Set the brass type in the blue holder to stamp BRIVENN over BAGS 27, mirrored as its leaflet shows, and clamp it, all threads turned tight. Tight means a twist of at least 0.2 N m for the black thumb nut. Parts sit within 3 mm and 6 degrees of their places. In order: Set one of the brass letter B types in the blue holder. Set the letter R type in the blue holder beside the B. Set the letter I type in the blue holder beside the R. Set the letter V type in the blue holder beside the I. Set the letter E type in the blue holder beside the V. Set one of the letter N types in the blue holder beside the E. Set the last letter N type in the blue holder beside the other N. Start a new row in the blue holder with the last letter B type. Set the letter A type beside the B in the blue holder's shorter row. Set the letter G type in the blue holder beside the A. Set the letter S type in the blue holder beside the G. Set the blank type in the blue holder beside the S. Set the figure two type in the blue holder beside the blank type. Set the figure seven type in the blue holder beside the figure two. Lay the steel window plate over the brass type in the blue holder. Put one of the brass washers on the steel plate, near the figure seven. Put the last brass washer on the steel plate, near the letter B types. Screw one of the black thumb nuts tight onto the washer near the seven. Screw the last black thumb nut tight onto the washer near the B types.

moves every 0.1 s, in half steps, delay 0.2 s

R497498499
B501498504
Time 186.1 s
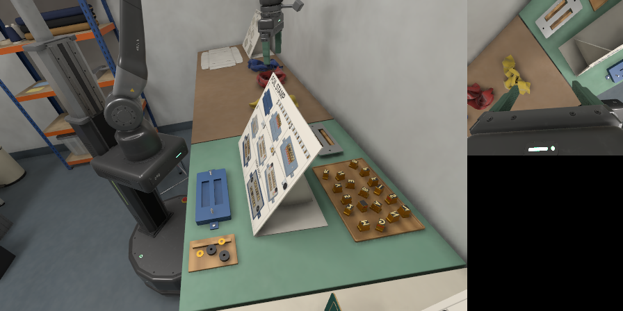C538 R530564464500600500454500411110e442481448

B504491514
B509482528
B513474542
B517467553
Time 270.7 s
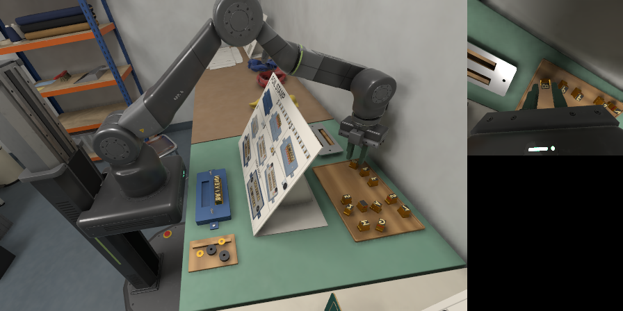C538 R580626385500600500565500424026e501518394

R500508500
R498502500
hold
hold
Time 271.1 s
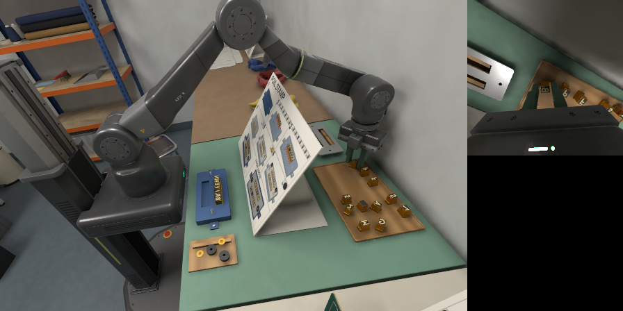C538 R580629385500600500564500423026e502520394

R498498500500500500474
hold
hold
hold
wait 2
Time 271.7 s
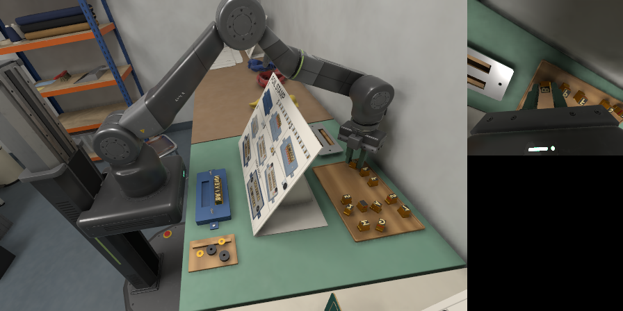C538 R580629385500600500564500423018e502520394

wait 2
R496482500
R492460499
R482430497
R470404494500496500500
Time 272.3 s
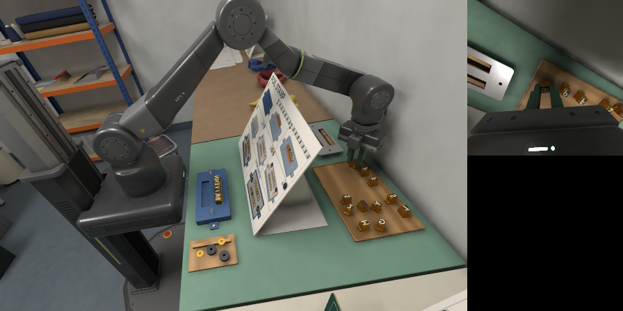C538 R579628385500600500564500423017e502519394

R457386491500492500500
R451378489500488500500
R445376488500484500500
R443378488500480502500
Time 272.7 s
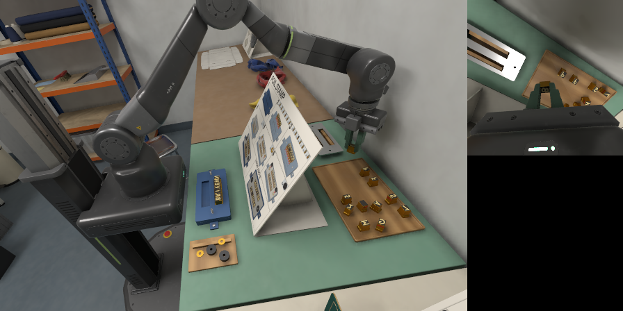C538 R574609384500600500566500425017e492506392

R439380488500478502500
R435382487500478502500
R429386485500478500500
R423392485500478500500
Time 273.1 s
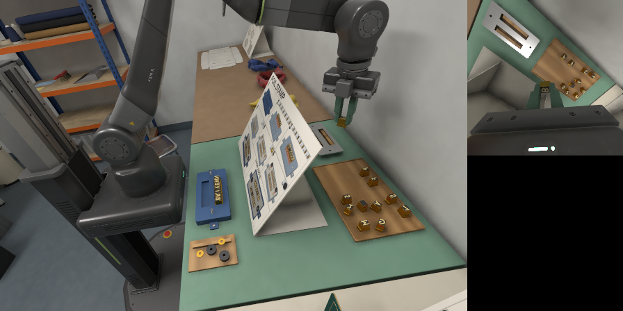C538 R562583381500600500576500435017e475491390

R409404482500478502500
R395424477500478502500
R386460474500480500500
R378500473500480500500
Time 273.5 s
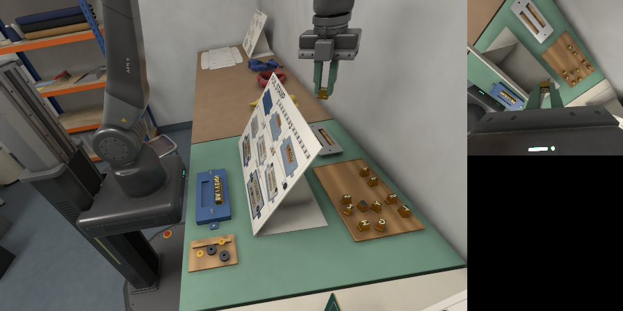C538 R545560377500600500586500449017e455479388

R381538476498478502500
R387562476498478502500
R397580479500478502500
R403588479500478500500
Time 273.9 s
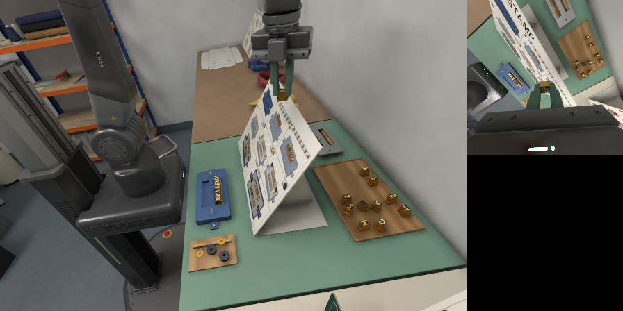C538 R519559372500600500593500463017e432472385

R411596480500478500500
R415600482500480500500
R417602482500480500500
R417602482498478500500
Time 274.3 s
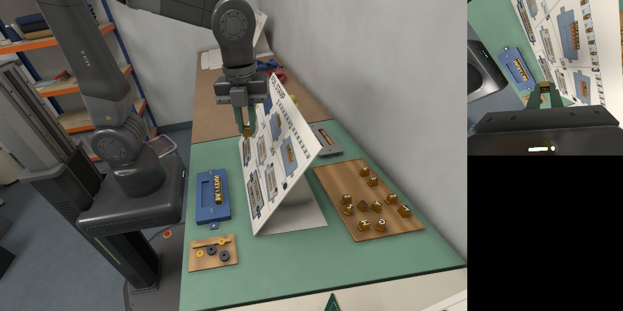C538 R498578367500600500598500479017e422470384

R419602482498478500500
R419598482500480500500
R421592484500480502500
R427580485500482502500
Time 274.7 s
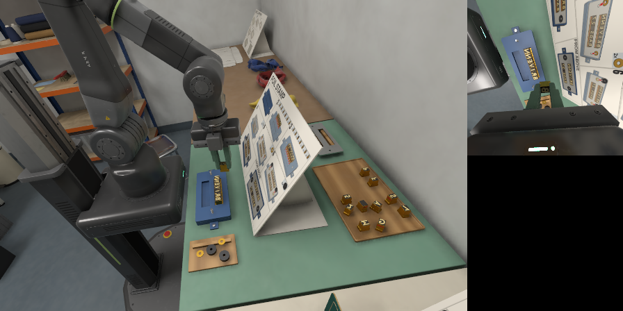C538 R480601363500600500600500495017e425471384

R447556488500488500500
R466532494498494500500
R482514497498496500500
hold
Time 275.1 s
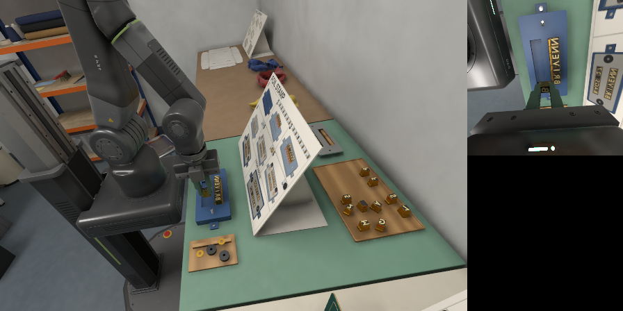C538 R465618360500600501600500508017e439473380

hold
hold
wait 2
R502500502
hold
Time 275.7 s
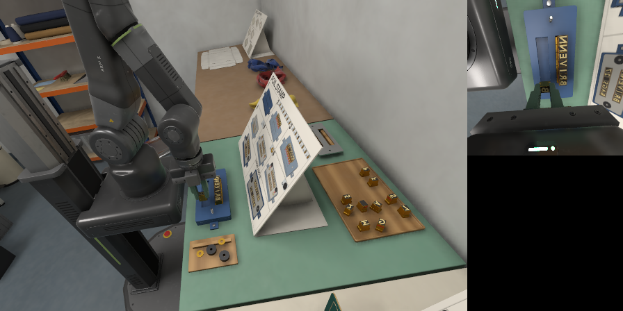C538 R463620359500600500600500509017e441474380

hold
hold
R500508498
R500518496
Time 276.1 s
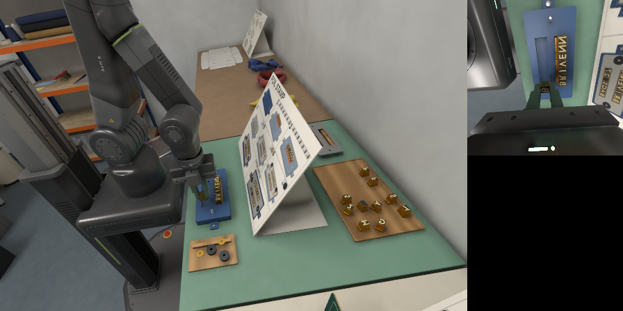C538 R463620360500600500600500509017e441474380

R498522496
R498520500
R500516502
R500512500
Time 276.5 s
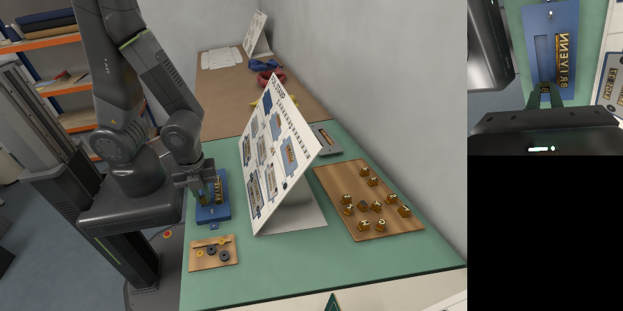C538 R463624359500600500600500509017e447476378

R500512496
R500512496
R502508496
hold
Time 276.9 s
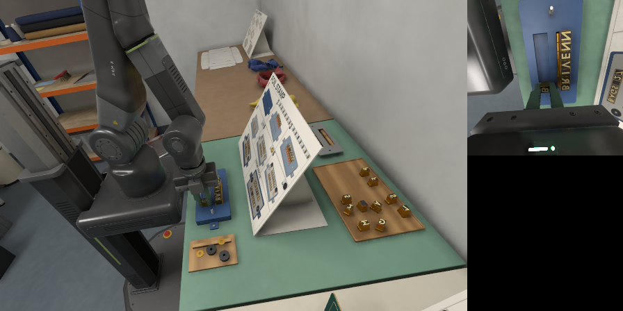C538 R463627359500600500600500510017e453478377

hold
R500500498500500498510
R500500498500500500509
hold
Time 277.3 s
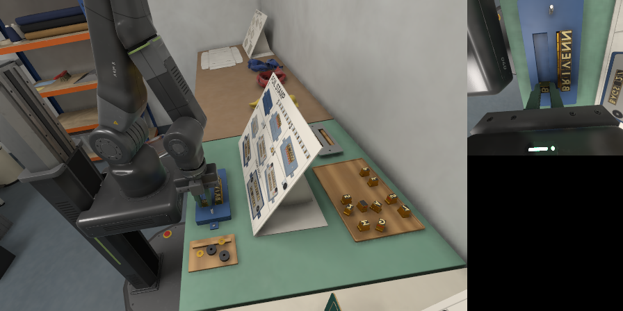C538 R463628359500600500600500510017e454479377

hold
R500500498
hold
R500490500
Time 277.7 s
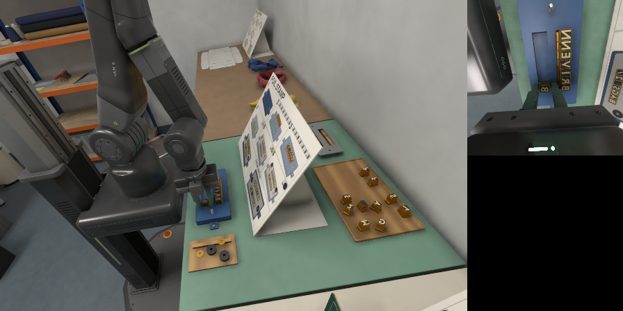C538 R463628358499600500600501510026e454479376

R498476502
R508450501498502498500
R526420498498504498500
R546402495500508500500
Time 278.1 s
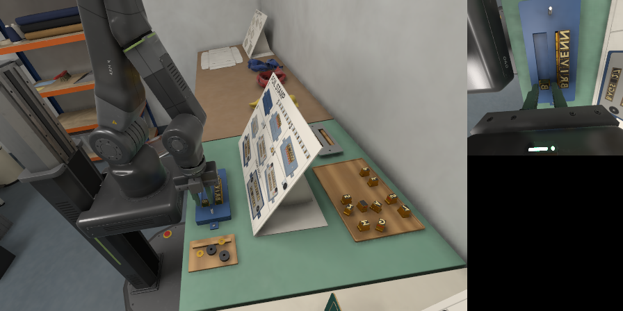C538 R464622358500600500600500509026e445475378

R567396493502512502500
R581396490500518502500
R585396490500522500500
R587398490500524500500
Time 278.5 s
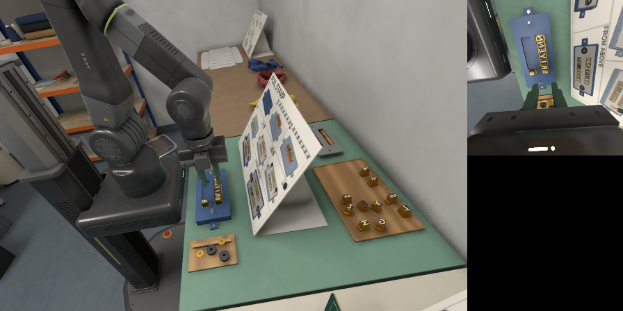C538 R475603357500600500600500502026e427471382

R589400490500524500500
R593404490500524500500
R595406489500524500500
R599410489502524500500
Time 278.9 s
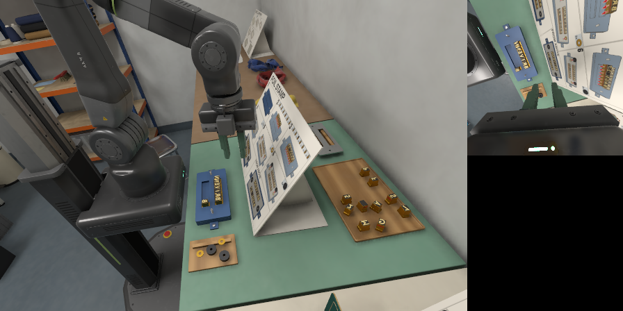C538 R494580355500600499599500484026e422470383

R605416487502524500500
R611426488500524500500
R619438486500524500500
R623468487500524500500
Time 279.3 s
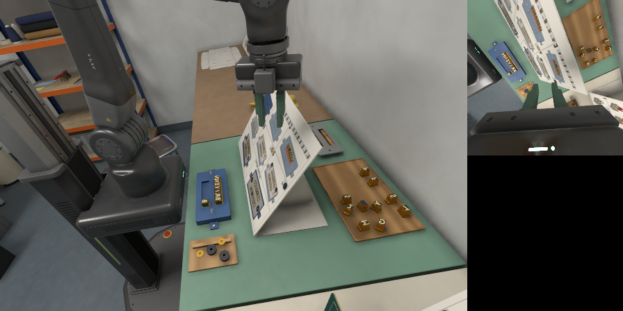C538 R516561352500600500594500467026e432472381

R625508485500524500500
R617546486500524498500
R603580487500526498500
R587602490500526498500
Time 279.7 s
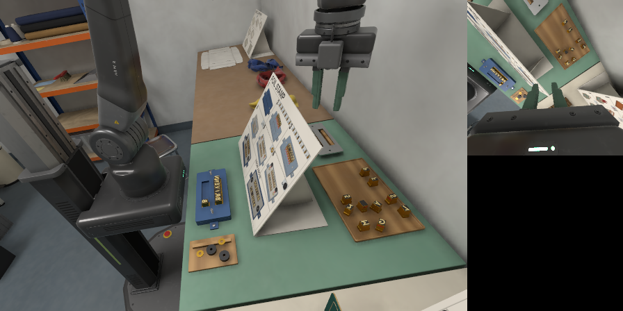C538 R542557349499600500587501450026e453478378

R571616491500524498500
R559622492500524498500
R553628494500524498500
R550630496500524498500
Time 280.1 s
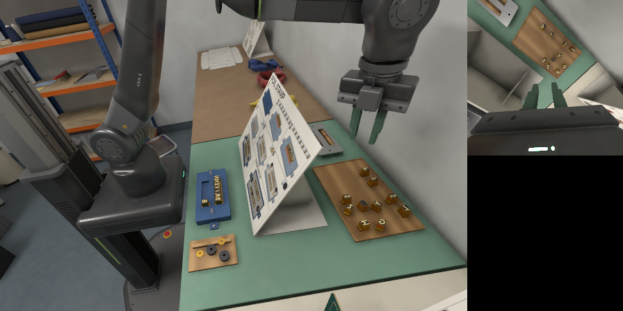C538 R560579346499600500576500435026e474491375

R548630495500524500500
R544624495500522500500
R540616495500518498500
R532594496500514498500
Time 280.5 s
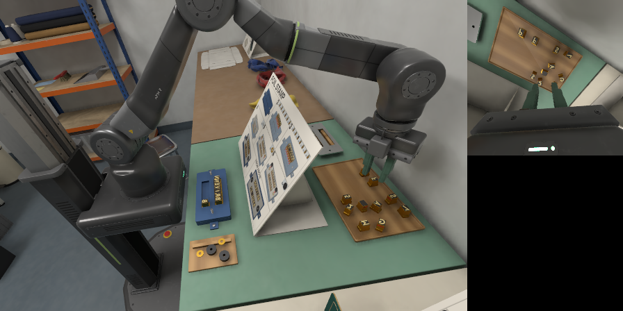C538 R571606345499600500563501422026e491505373

R522564498500508498500
R510534499498504498500
R502512500
R498502502500500500500
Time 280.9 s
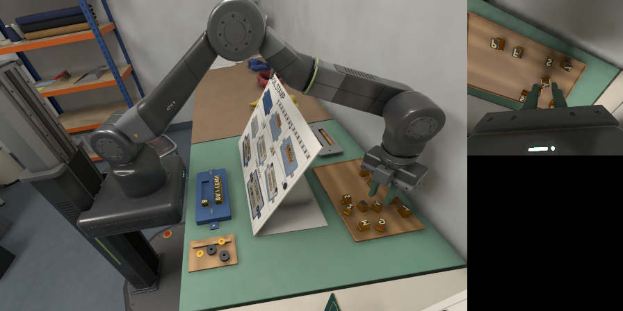C538 R578623344500600500556500417026e501519372

hold
hold
hold
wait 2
R498498502
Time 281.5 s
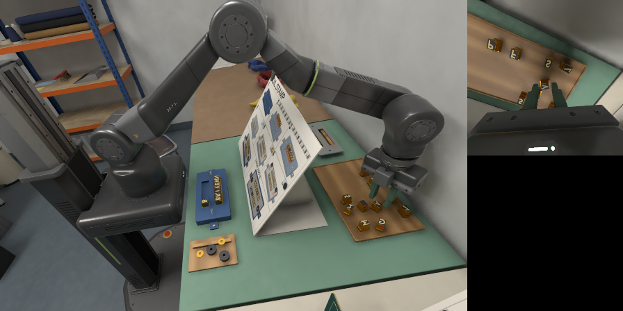C538 R578624344500600500556500417026e502520372

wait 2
R496504502
R496512502500502500500
R498518502
R500520502
R498514502
